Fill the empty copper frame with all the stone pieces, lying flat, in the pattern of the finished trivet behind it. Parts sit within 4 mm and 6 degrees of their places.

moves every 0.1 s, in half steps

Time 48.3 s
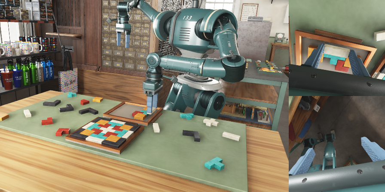C517 R470534614500600501451499587110e486462685 L514590498500600500464500407059e582534467

L500524498
L500520500
L500512500500502500510
L500506500500502500505
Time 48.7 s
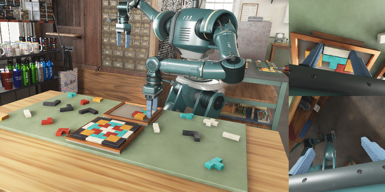C517 R470534614500600501451499587110e486462685 L514594498500600500463500407068e583535468

L500498500
L500486500
L503472496500502500506
L515468484500514500500
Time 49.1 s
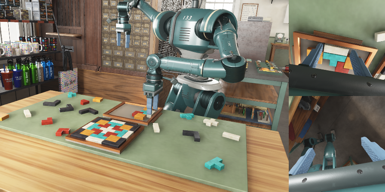C517 R470534614500600501451499587110e486462685 L514590497500600500461500408069e583534467

L528470468500530500500
L546480447500548500500
L559488433500562500500
L566494429500568500500
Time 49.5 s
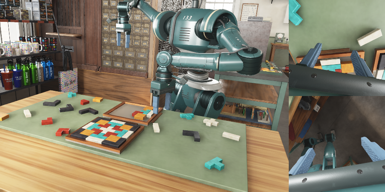C517 R470534614500600501451499587110e486462685 L523587487500600500435500424070e594526464

L568496427500572500500
L568500425500572498500
L566502425500572498500
L564506426502570500500
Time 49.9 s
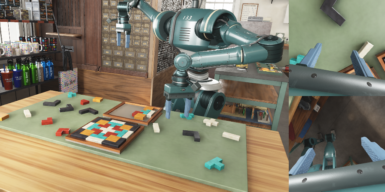C517 R470534614500600501451500587110e486463685 L539586469500600500404500474070e610516464

L564510428500570500500
L553520441500558500500
L538530458500542498500
L520524479500522498500
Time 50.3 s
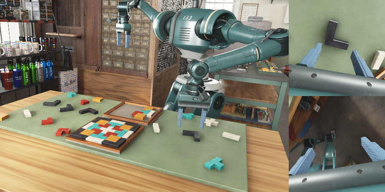C517 R470534614500600501451499587110e486463685 L549591458500600501401500511070e619509465

hold
L500500498
hold
L500502500
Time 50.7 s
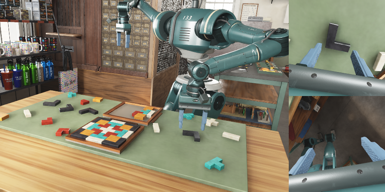C517 R470534614500600501451499587110e486462685 L549592457500600500401500512070e619509465

L498514498
L498526498
L498522498
L498508500498500502500
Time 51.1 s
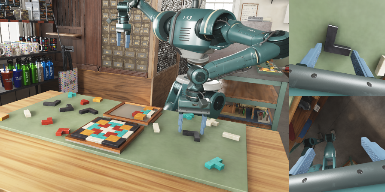C517 R470534614500600501451499587110e486462685 L549595457500600500401500512070e618511465

L500500500
L502500500500500500486
hold
hold
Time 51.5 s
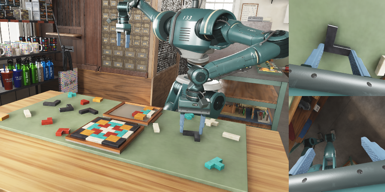C517 R470534614500600501451499587110e486462685 L549595457500600500401500512059e618511465

hold
L500496500
L500484500500500500495
L497470504
L488462520500504500500
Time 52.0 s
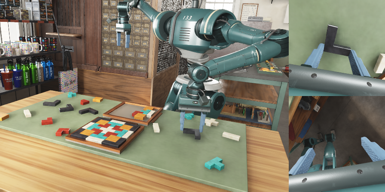C517 R470534614500600501451499587110e486462685 L549592457500600500401500512059e619510465

L476462540500506500500
L464464567500508500500
L454468587500510500500
L448478596500512500500
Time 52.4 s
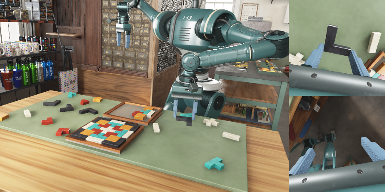C517 R470534614500600501451499587110e486462685 L542585470500600500402500517059e615512464

L448490596500512500500e441540489
L448498594500512500500e428544493
L448500596500512500500e421546496
L448502596500512500500
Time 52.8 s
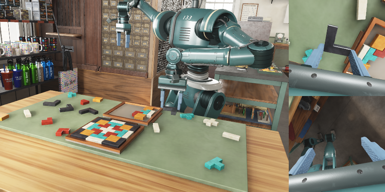C517 R470534614500600501451499587110e486462685 L531583491500600500403500526059e600521463

L448504594500512500500
L448506596500512500500
L449510592500510500500
L458520576500508500500
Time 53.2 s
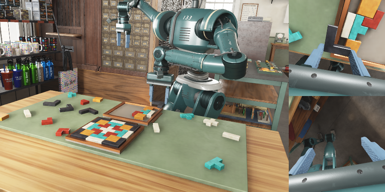C517 R470534614500600501451499587110e486462685 L521584509500600500406500533059e580532467

L472528554500506500500
L487520528502504500500
hold
hold
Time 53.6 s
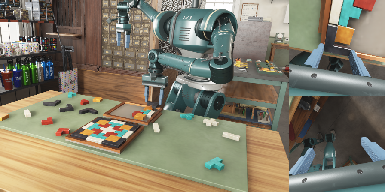C517 R470534614500600501451499587110e486462685 L516588519500600500407500537059e573537470

hold
L500504498500498500500
L500510498
L500520498
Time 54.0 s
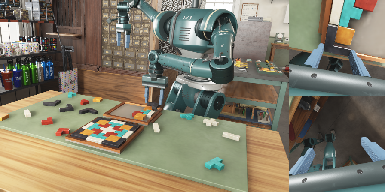C517 R470534614500600501451499587110e486462685 L516589519500600501407500536059e574537470

L500524498
L500520500
L500512500500500500510
L500506500500500500505
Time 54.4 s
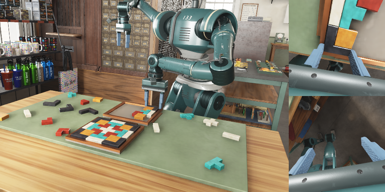C517 R470534614500600501451499587110e486462685 L516593519500600501407500536059e574538471

hold
hold
L500496500
L500484500
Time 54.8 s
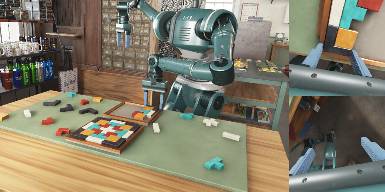C517 R470534614500600501451499587110e486462685 L516594519500600501407500536064e574538471

L503472496500498500466
L516468480500490500500
L534472457500478500500
L557478431500464500500
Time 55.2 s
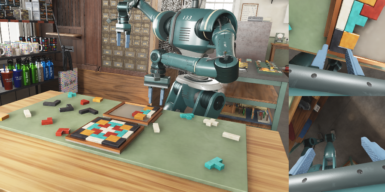C517 R470534614500600501451500587110e486462685 L520587514500600500404499528037e579534468

L575486412500452500500
L584492405500448500500
L588494406500448500500
L589494410500448500500
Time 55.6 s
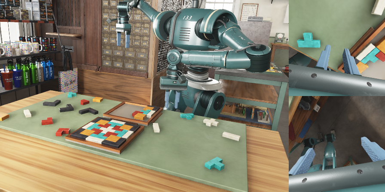C517 R470534614500600501451500587110e486462685 L537585495500600500400500492030e605521464

L591496411500446500500
L595500415500448500500
L598502416500448500500
L600504418500448500500
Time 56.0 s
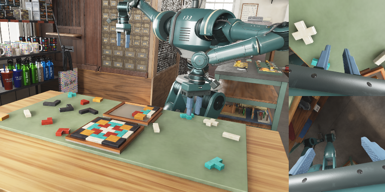C517 R470534614500600501451500587110e486462685 L557585476500600500411500455030e626501468

L602506421500448500500
L603508425500448500500e545432541
L604512429500448500500
L585526444500458500500
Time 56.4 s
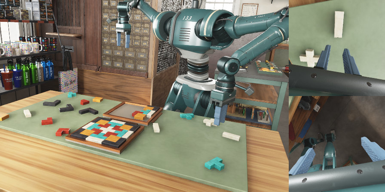C517 R470534614500600501451500587110e487463685 L578587460500600500434500424030e636486477

L564536463500470500500
L532528481500484498500
hold
L500500500
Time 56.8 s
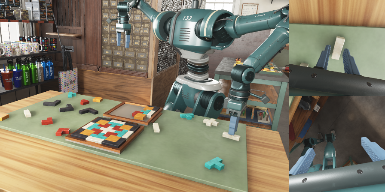C517 R470534614500600501451499587110e487463685 L587592455500600500446500416030e636485477

hold
L500502500
L496512499498502500500
L494522497498502500486
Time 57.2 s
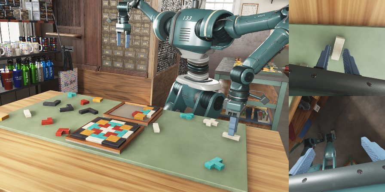C517 R470534614500600501451499587110e487463685 L586594455500600500445500416030e636485477

L496516499
L498506500
hold
L500498500
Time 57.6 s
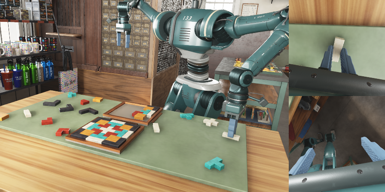C517 R470534614500600501451499587110e487463685 L586595454501600499445500416019e635487476

L500484500
L495470503502500502496
L479462516
L459462533500498500500
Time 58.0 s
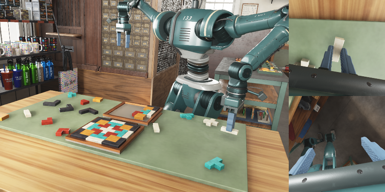C517 R470534614500600501451499587110e487463685 L583589457499600500445500416019e636484477

L431464555500496498500
L410468571500494500500
L402478580500492500500
L400486582500492500500
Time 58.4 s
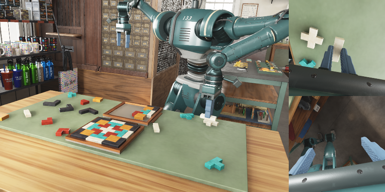C517 R470534614500600501451499587110e487463685 L565583472500600500450500414019e633491473

L400492582500494500500
L400496580500494500500
L400498580500492500500e402604466
L402500580500492500500
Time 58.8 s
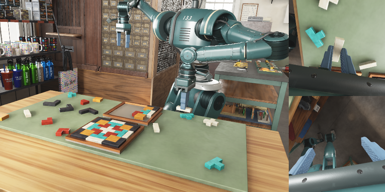C517 R470534614500600501451499587110e487463685 L543582489500600499454500411019e616512465

L402502580500494500500
L402506582500494500500
L402506580500494502500
L400508582500494502500
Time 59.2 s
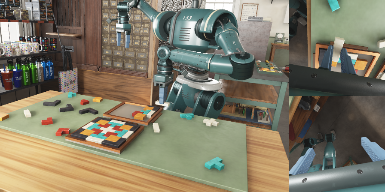C517 R470534614500600501451499587110e487462685 L523583507500600499459499409019e589531465

L400508580500494502500
L405512578500494500500
L423520565
L445526547500496502500
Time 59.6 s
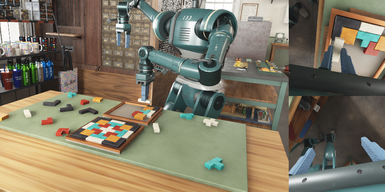C517 R470534614500600501451499587110e487462685 L505587522501600499462500407019e564540475

L471518523
L490506508
hold
L500500500
hold
L500506500
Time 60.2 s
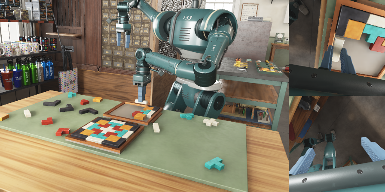C517 R470534614500600501451499587110e486463685 L502588524500600499463499407019e561542478

L500512500
L502520502
L502524502
L502520500
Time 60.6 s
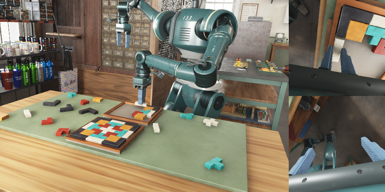C517 R470534614500600501451499587110e486463685 L502592524500600499463499407019e561543478

L500512500500500500510
L500506500500500500505
hold
hold
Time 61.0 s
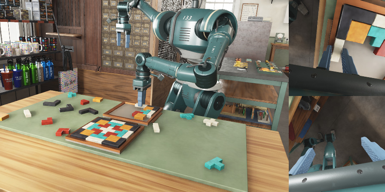C517 R470534614500600501451499587110e486463685 L502594524500600499463499407024e562544479

L500498500
L500486500
L503472496500500500506
L512468476500502500500
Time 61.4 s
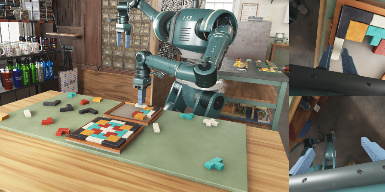C517 R470534614500600501451499587110e486463685 L502592524500600499463499407024e561543478

L525474454500506498500
L539482422500510498500
L549486399500512500500
L556490390502514500500
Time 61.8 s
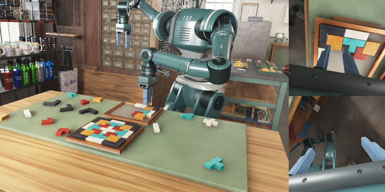C517 R470534614500600501451500587110e486463685 L510586508500600499457499410030e574536470

L557492388502514500500
L557492388500514500500
L556494390500512500500
L554494390500512500500
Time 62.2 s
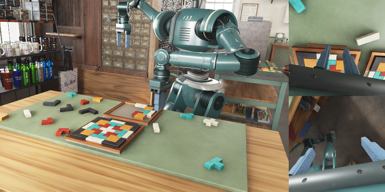C517 R470534614500600501451500587110e487463685 L522585485499600500448500414030e594526464

L555496388500514498500
L554498390500514500500
L557500388500514500500
L556500390500514500500
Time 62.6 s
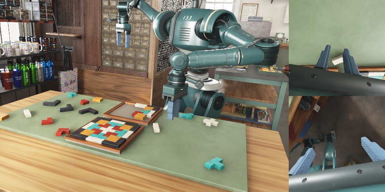C517 R470534614500600501451500587110e486463685 L533584460500600500440500420030e608517463

L556502390500514500500
L556504390500514500500
L555506388500514500500
L554506390498514500500
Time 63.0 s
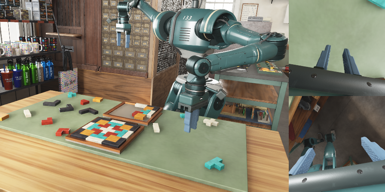C517 R470534614500600501451500587110e487463685 L545585436500600501432500427030e613513464

L554506390498514500500
L554508390500514500500
L552512394500514500500
L542528414498512500500
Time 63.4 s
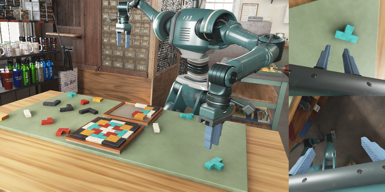C517 R470534614500600501451499587110e487463685 L557587412500600501425500434030e609515463

L529540438498508500500
L514530466
hold
L498502500
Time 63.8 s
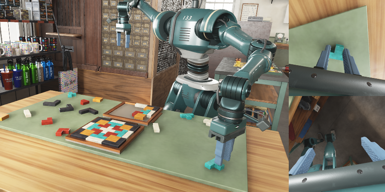C517 R470534614500600501451499587110e486463685 L561593404500600500423500436030e604519463

hold
hold
hold
L497502495500502500500
L493506493
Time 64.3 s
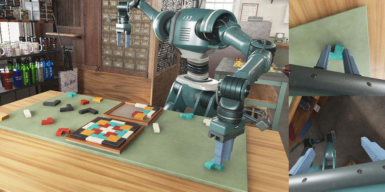C517 R470534614500600501451499587110e486463685 L561593403500600500423500437030e603520463

L493514495500502500500
L496516497500500500486
L500512500
hold
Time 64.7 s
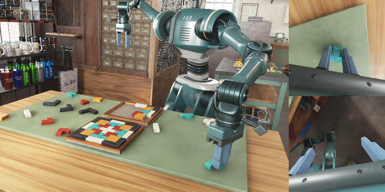C517 R470534614500600501451499587110e486463685 L560596403500600500422500437020e600521463

hold
L500498500
L500484500
L497470504500502500496
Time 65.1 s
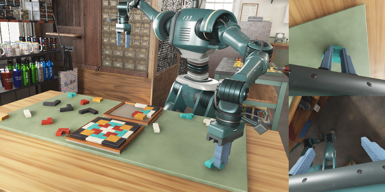C517 R470534614500600501451499587110e486463685 L560594403500600500422500437019e601521463

L488462520500506500500
L476462544500512500500
L461462572500520500500
L448464594500526500500
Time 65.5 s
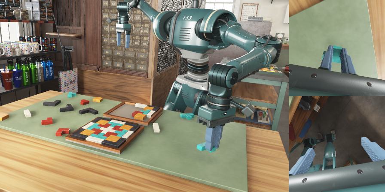C517 R470534614500600501451499587110e486463685 L553586414500600499416500446019e608516463

L443474603500528500500
L443486603502528500500e506488499
L441494603502528498500
L440494605502528500500
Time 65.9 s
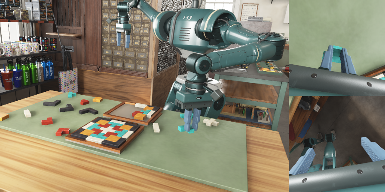C517 R470534614500600501451499587110e486462685 L541583437500600499406500465019e611513463

L440496605500528500500
L441498603500528500500
L441500603500528500500
L441500601502528498500
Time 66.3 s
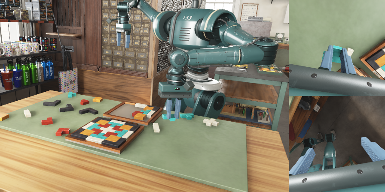C517 R470534614500600501451499587110e486462685 L529582459500600499401500485019e605517463

L441502601502528500500
L441502603500528500500
L443504603500528500500
L441506603500530500500
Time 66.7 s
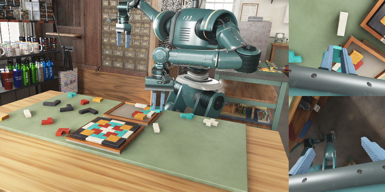C517 R470534614500600501451499587110e486462685 L517583482500600500400500506019e592525463

L441508603500530500500e416528513
L441508603500528500500
L441508603500528500500
L443512600500528500500
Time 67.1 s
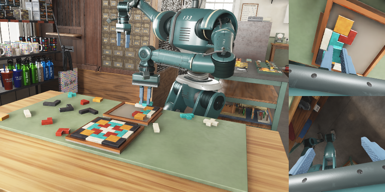C517 R470534614500600501451499587110e486462685 L506584501500600500403500525019e573531468

L453520581500522500500
L467526559502516500500
L482518531
hold
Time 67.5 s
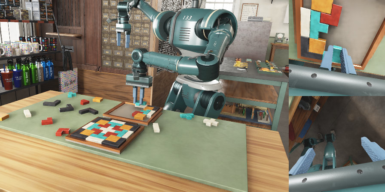C517 R470534614500600501451499587110e486462685 L498588515500600500407500537019e561535473

hold
L500500498500500500500
hold
L500506498
L498512498500498500500
